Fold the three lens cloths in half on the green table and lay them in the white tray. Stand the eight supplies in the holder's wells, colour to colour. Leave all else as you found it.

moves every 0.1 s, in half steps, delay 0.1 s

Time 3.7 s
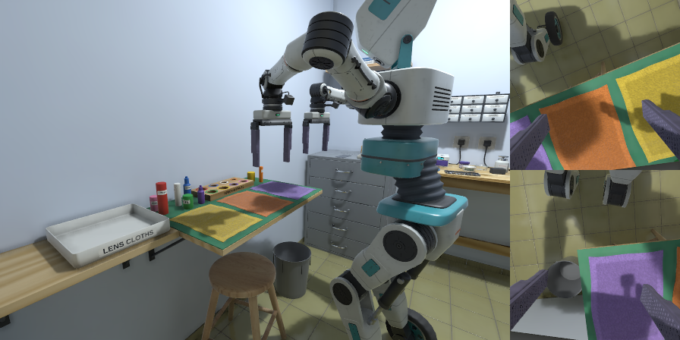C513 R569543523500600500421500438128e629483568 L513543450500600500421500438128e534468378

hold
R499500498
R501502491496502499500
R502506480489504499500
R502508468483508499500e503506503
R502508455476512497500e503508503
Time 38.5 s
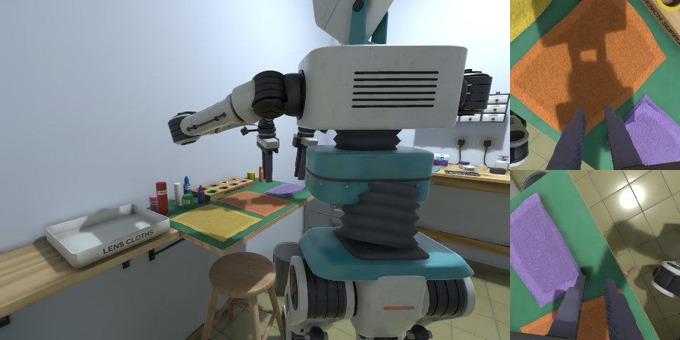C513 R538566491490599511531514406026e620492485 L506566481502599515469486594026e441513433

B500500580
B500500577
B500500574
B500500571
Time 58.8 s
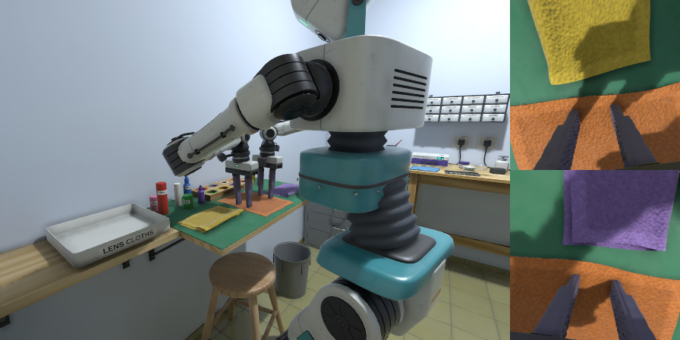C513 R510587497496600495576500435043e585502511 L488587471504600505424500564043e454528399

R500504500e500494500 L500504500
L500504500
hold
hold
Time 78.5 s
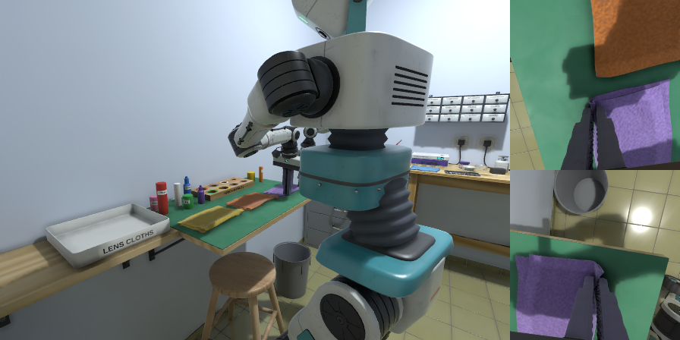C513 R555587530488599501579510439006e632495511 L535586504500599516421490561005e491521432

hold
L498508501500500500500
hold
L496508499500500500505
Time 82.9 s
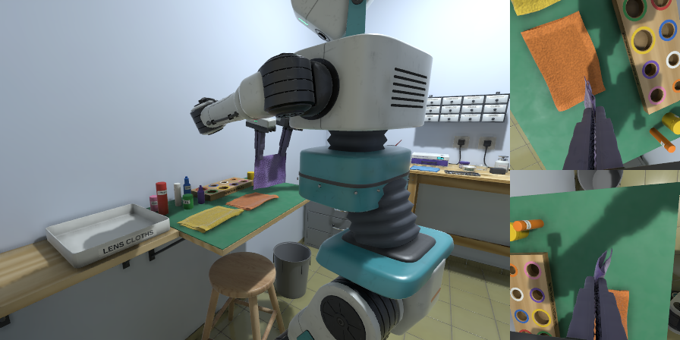C513 R528546519479598506563518424003e619480514 L502546497497598521437481575004e466503425

R459490446499514504500 L450492461501516502500
R459490446499516504500 L451492459498516501500
R461492445497516503500 L451492459498514501500
R461492445497514503500e453484496 L450492461499514503500
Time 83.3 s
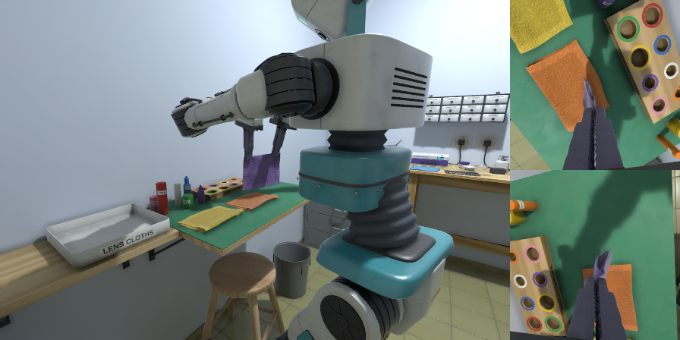C513 R520544507477597508553520418003e610478514 L491544488499598522447481582004e456504415

R461492445499514503500 L452492461499514503500
R461492445499514504500 L452492461501514502500
R459492446499514504500 L452492461501516502500
R460492448499514503500 L454492462501516502500
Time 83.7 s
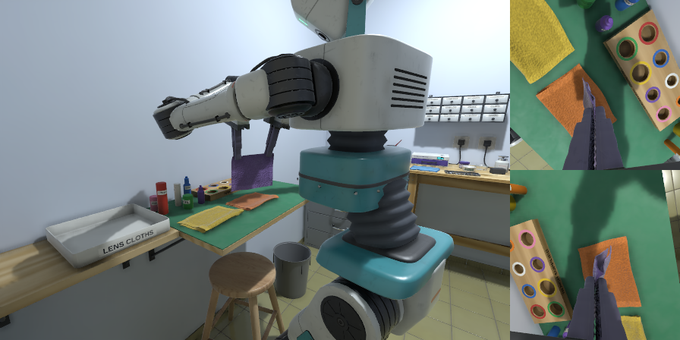C513 R511542495476596510544520412003e600475513 L481542480500597523456480588004e448505405

R466492452501512502500 L460494467498512501500
R473494460501510502500 L466494473498510501500
R480496471499508503500e469486489 L475496481500508500500
R486498481499506503500 L483498487501504502500
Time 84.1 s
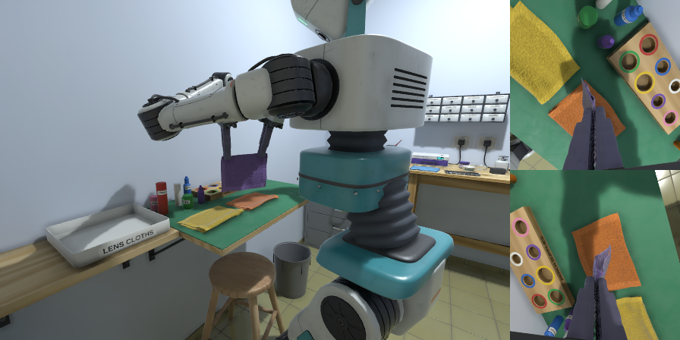C513 R504541485475596512536521409003e589473511 L472541473501598522465480591004e443505396

R493498490 L492498494
hold
L500500500
L500500500500502500500
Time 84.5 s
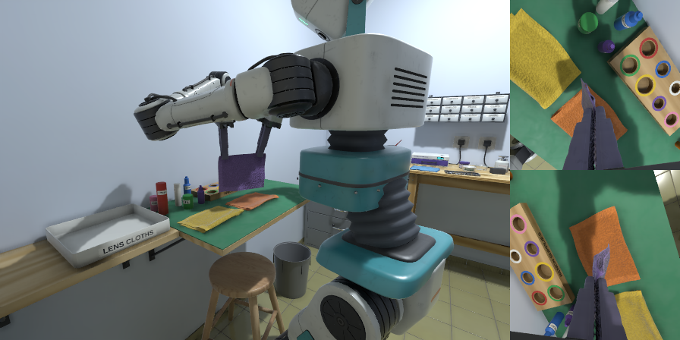C513 R503541483475596512534521408003e586471510 L471541472501597522466479592004e442504394

L500500500
hold
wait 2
B500500504
B500500515
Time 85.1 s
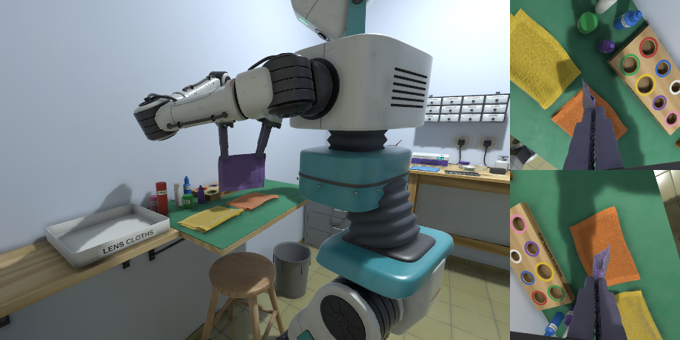C513 R503541483475596512534521408003e586471510 L471541471501597522466479592004e442504393

B500500529
R497500499 L497500499 B500500543
L497500497 B500500554
B500500562
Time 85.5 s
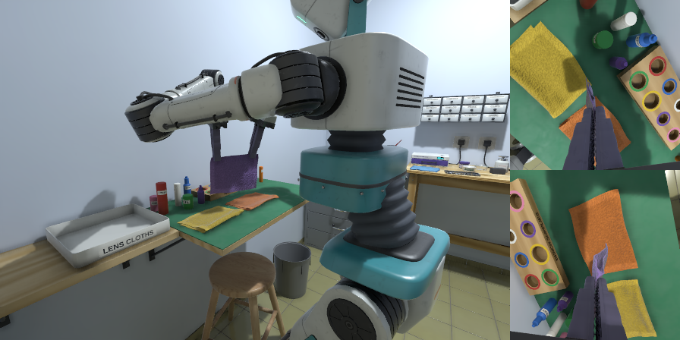C513 R494541476474596509543520412003e577471511 L463541461498597522457479588004e442504383

R499500498 B500500568
L500500500500498500500 B500500573
B500500574
B500500572
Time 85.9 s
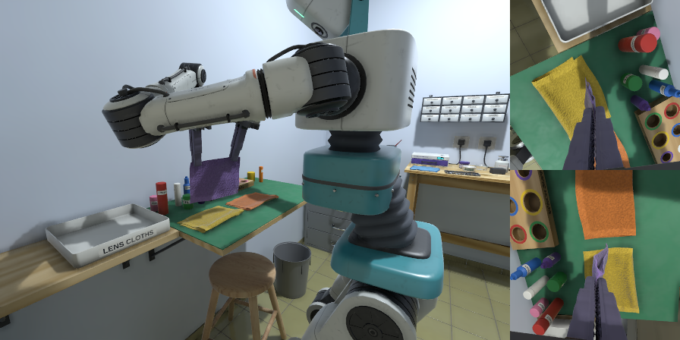C513 R477541458472596504560520423003e552471510 L450541437494597522439479577004e446504358

B500500568
B500500561
B500500552
B500500541
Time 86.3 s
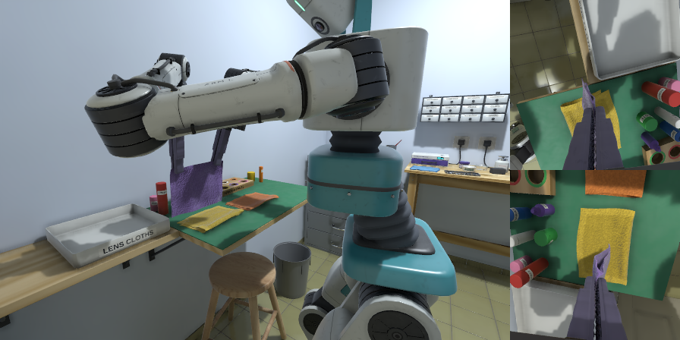C513 R466541439472596498575521437003e528471504 L443541413490597520425479563004e456504333

R501500502 B500500528
L501500502 B500500514
R501500504 L501500504
hold
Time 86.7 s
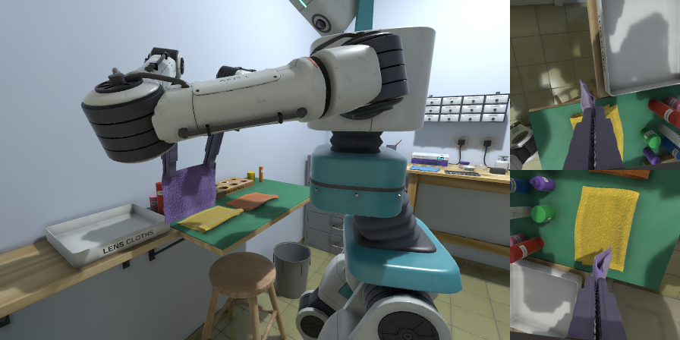C513 R462541432472596496579521442003e517471500 L442541404488597519421479557004e462505323

B501500499
B502500500
B503500500
B504500500
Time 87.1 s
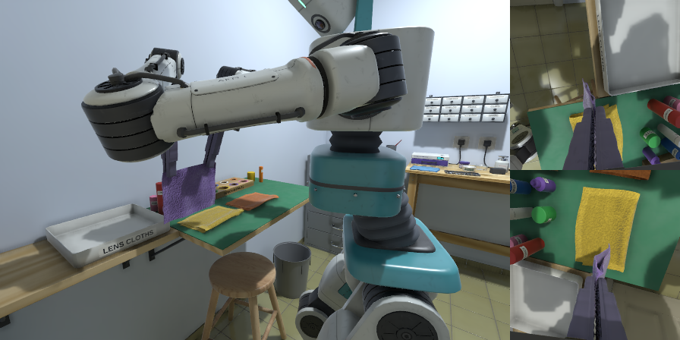C513 R462541432472596496579521442003e517471500 L442541405488597519421479558004e461504324

B504500500
B504500500
B504500500
B505500500
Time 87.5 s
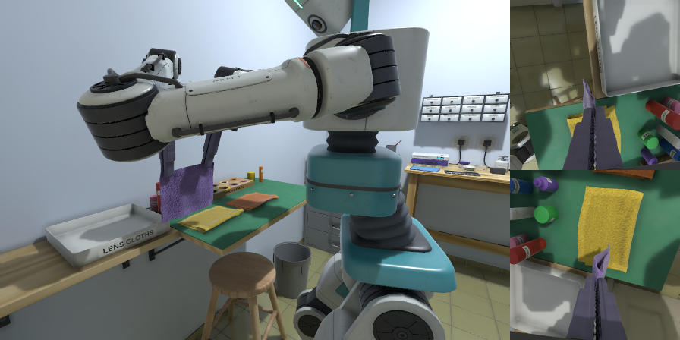C513 R460541433472596496579521442003e516471501 L440541406488597519421479558004e460504324

B505500500
B505500500
B505500500
B505500500
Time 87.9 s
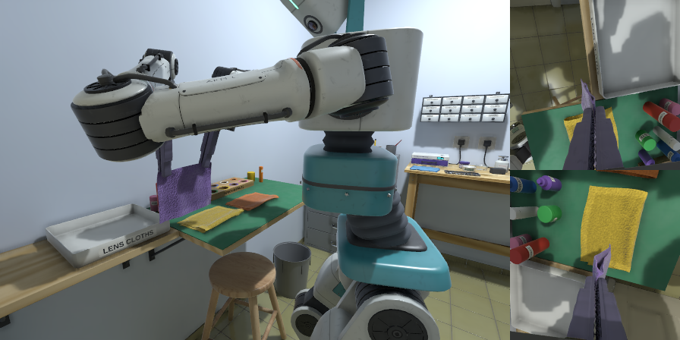C513 R458541434472596496579521442003e514471502 L438541406488597519421479558004e458504325

B500500500
hold
hold
hold
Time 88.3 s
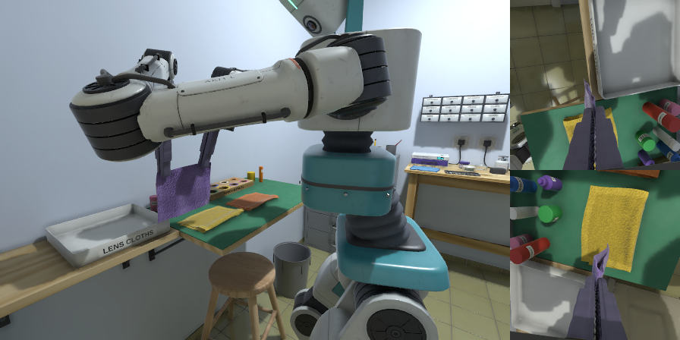C513 R458541434472596496579521442003e513471502 L438541406488597519421479558004e457504325

hold
hold
hold
hold
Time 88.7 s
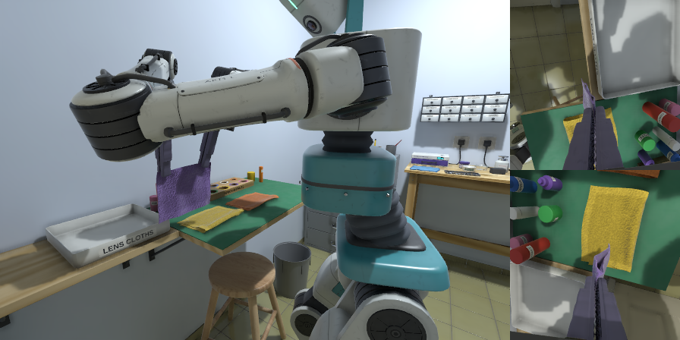C513 R458541434472596496579521442003e513471502 L438541406488597519421479558004e457504325

hold
hold
hold
hold
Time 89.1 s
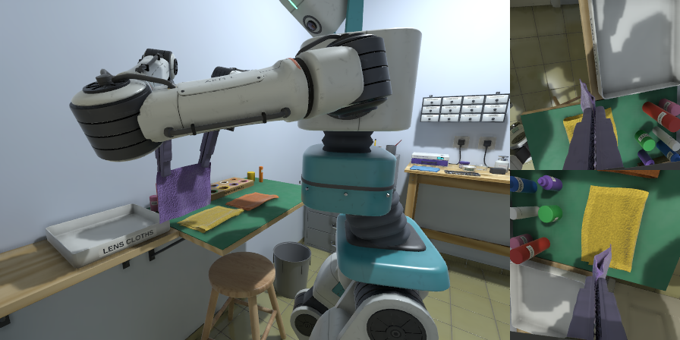C513 R458541434472596496579521442003e513471502 L438541406488597519421479558004e457504325

hold
hold
hold
hold
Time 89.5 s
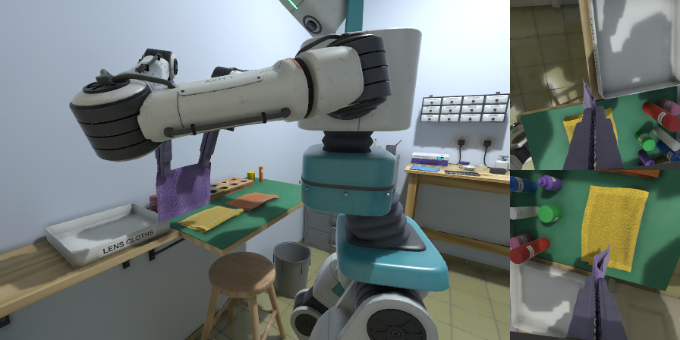C513 R458541434472596496579521442003e513471502 L438541406488597519421479558004e457504325

B499500500
B497500500
B495500500
B495500500
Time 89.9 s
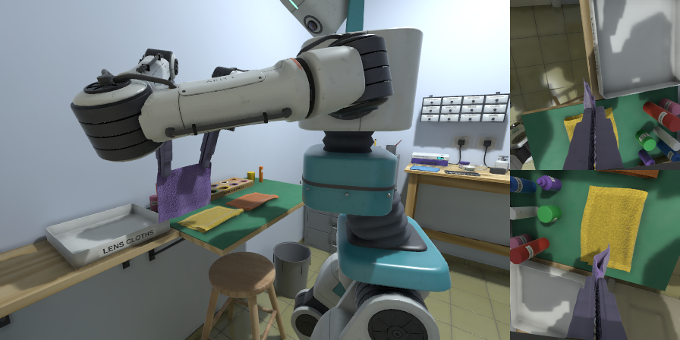C513 R459541433472596496579521442003e514471501 L439541406488597519421479558004e458504325

B501500500
hold
hold
hold
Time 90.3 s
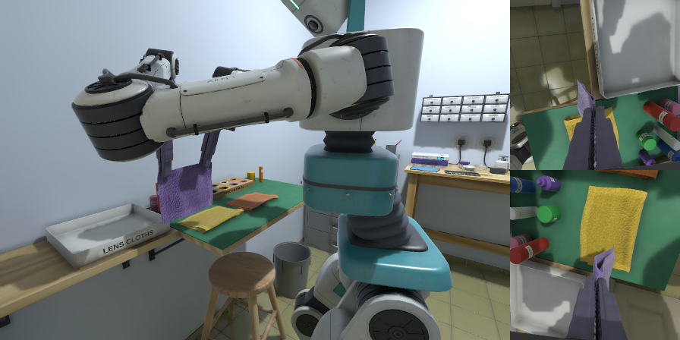C513 R459541434472596496579520442003e514471502 L438541406488597519421479558004e458504325

hold
hold
hold
hold
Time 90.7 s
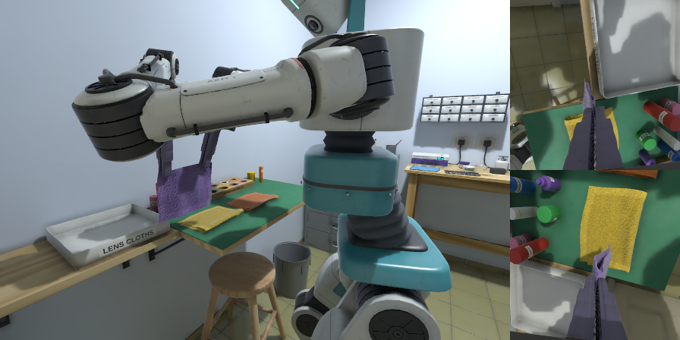C513 R459541433472596496579521442003e514471502 L439541406488597519421479558004e458504325

hold
hold
hold
hold
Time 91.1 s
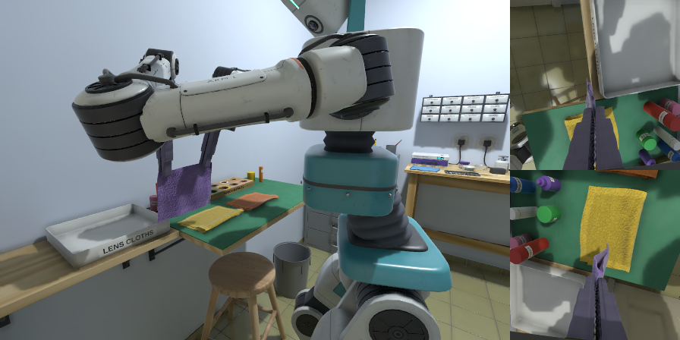C513 R459541433472596496579521442003e514471502 L439541406488597519421479558004e458504325

hold
hold
hold
hold
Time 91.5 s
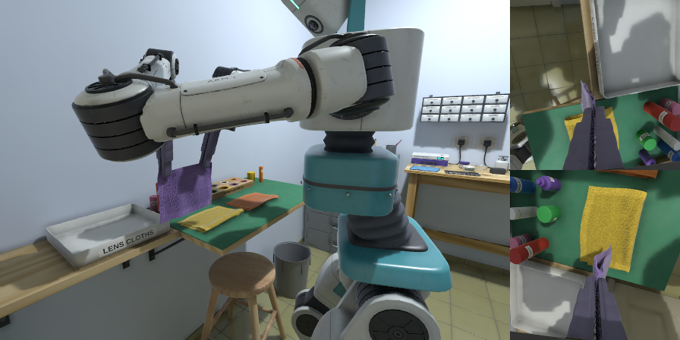C513 R459541433472596496579521442003e514471502 L439541406488597519421479558004e458504325

hold
hold
hold
hold
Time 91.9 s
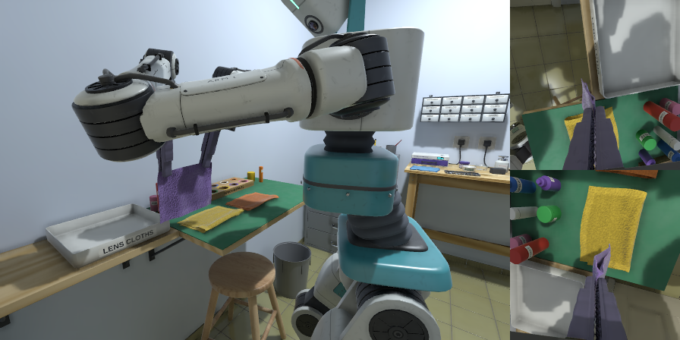C513 R459541433472596496579521442003e514471502 L439541406488597519421479558004e458504325

hold
hold
hold
hold
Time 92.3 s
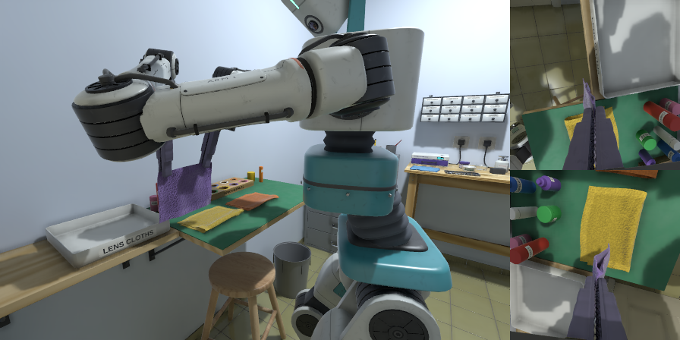C513 R459541433472596496579521442003e514471502 L439541406488597519421479558004e458504325

hold
hold
hold
R491500499 L491500499
R482500495501500502500 L480500496499500503500
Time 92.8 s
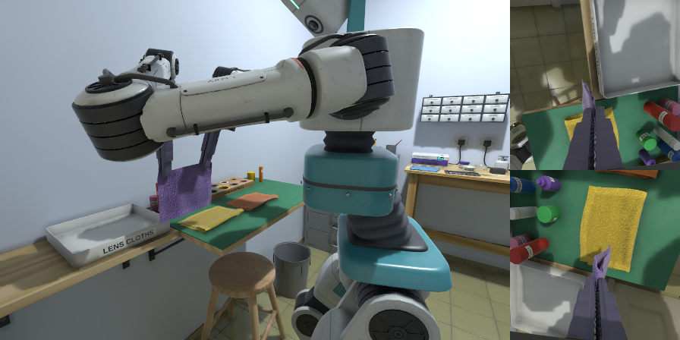C513 R458541433472596496579521442003e514471501 L438541406488597519421479558004e458504325

R470500493501500504500 L467500494499502504500
R460500492501502504500 L458500493500502506500
R449500491504502505500 L449500491500500506500
R442500489504502505500 L443500491501500508500
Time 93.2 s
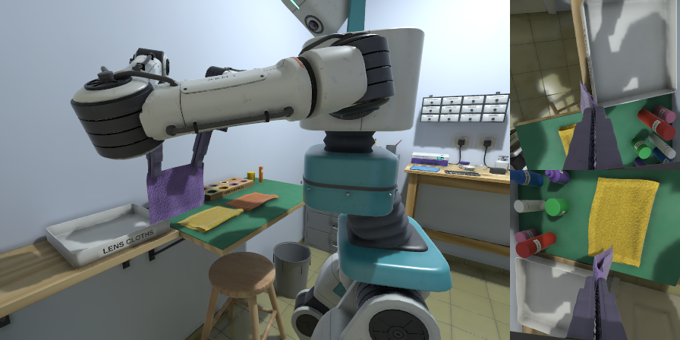C513 R450541432470595498578523441003e510472496 L429541404485597519422477558004e458504325

R440500490504502505500 L439498492501500508500
R441500492502500508500 L439498492501500508500
R439500494503500510500 L439500494503500510500
R439500494504500507500e480500462 L440500496503500510500
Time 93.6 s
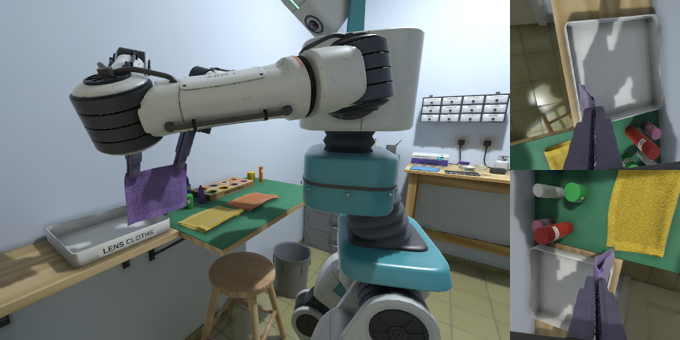C513 R438541430466594500576527441003e506473491 L418540403480596519424473559004e458502325

R439500494504500507500e481496462 L437500495502500508500
R439498494504500507500e481502462 L439500494502500508500
R439498494505500509500 L439500494505498509500
R441500492505500509500 L439500492505498509500
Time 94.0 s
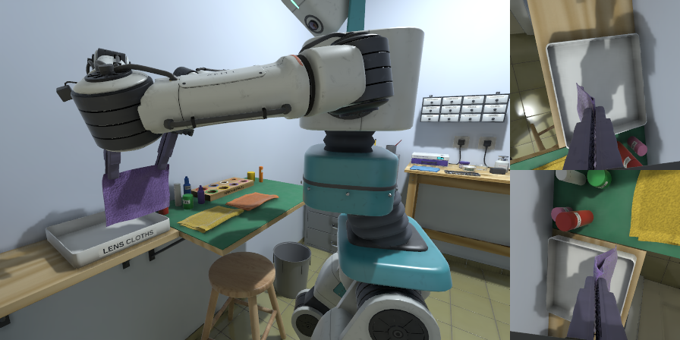C513 R423541428462592504575533442003e501474480 L403541401474594521425466558004e457501326

R439502494505500509500 L439502492505500509500
R438502497507500508500 L438502497505500509500
R439504501507500508500 L440504502505498509500
R440506509507500508500 L440504509506498511500
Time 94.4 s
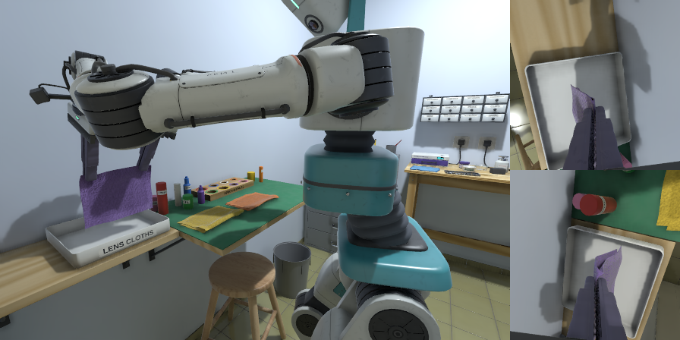C513 R412541427457590507573539444003e498477473 L391541400470592524427461556004e457501328

R445506518505500509500 L446506515506500511500
R452508522505500509500 L452508522505500509500
R458510526507500510500 L458510526507500508500
R462512527507500508500 L462512525507500508500
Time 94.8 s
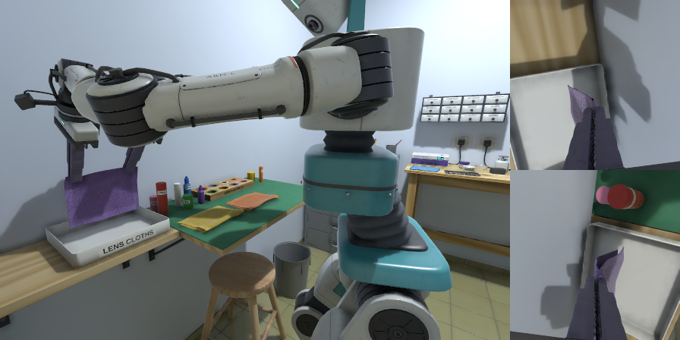C513 R400543431452587511571545446003e496481465 L379543404464589528430455555004e456501334

R464516524505500509500 L464516524505500509500
R466518524505500509500 L466520526505500509500
R467524523506500506500 L467524523504498507500
R473528519504500505500 L471528520504498507500
